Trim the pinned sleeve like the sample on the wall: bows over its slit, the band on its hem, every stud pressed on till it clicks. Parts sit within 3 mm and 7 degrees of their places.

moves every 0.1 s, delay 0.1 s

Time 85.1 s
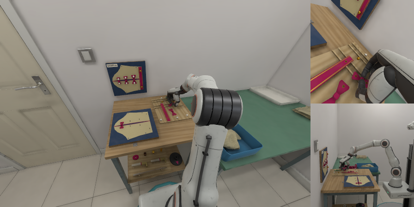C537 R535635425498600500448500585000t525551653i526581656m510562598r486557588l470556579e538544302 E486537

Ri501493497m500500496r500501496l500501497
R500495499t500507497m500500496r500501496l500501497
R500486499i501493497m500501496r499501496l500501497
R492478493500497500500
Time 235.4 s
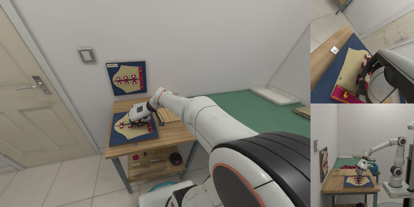C537 R474631368497594534400500491003t524549655i526582657m509563589r485560579l468559572e532536259 E486537

Rt501500500m500499508r500498508l501499506
R500497499r500499505l502496506
R501495499t500503500i500498500m500500509r500500509l502497508
R501494500t500506500i500495500r500500507
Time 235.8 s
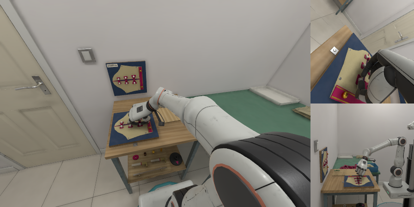C537 R474631367497594534400500491003t524549655i525584657m509562598r486557587l469556580e532536259 E486537

R502495500t500505500i501495500
R502497500494500499500t501504500i501495500
R501498502487500499500t500503500i501495500
R500500504485501499500t500503500i500495500
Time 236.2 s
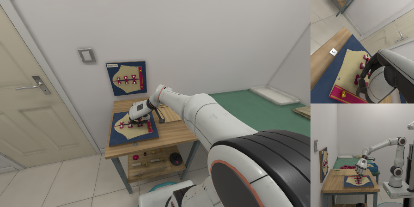C537 R474629367497596529400500491000t525555655i526578657m509562605r486557594l470556585e532535260 E486537

R500500503484501498500t500504500
R500500502484500498500t500501499i500498499l500500499
R501500503485500499500t501507496i502492495m500500497r500500497l500500497
R501502502490500500500t500504497i501494497m500499495r500500496l501500496
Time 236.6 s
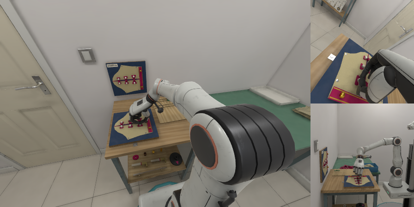C537 R474629367500600506400500491000t524557655i526575657m509562605r486557593l470556584e529536273 E486537

R500504501t500502499i500497499r500500496l501501496
R500505499i500498499m500500495r500500496l501501496
R500505499t500501499i500499499m500500496r500501496
R501507499m500501497l500501498
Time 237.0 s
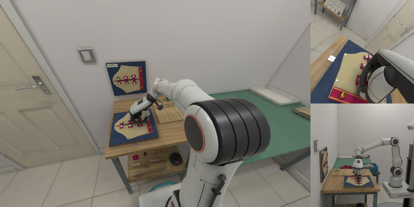C537 R474631368499600499400499492000t524557654i527574656m509562598r486557588l470557579e528536280 E486537

R501509499t501507497i501494497
R501510499t502514494i502488494m500501499r499501498l500500499
R501512499t503518492i503484492m500501496r499501497l500501497
R501513499r500501496
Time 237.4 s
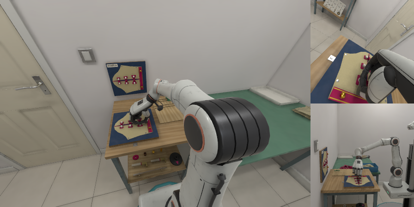C537 R474631368499600500400499492000t524558652i527573654m510563596r486558585l470557577e528536280 E486537

R502515499m500500496l500501497
R502517499m500501496r500501497l500501497
R502520499r500502498
R502522499r499502498
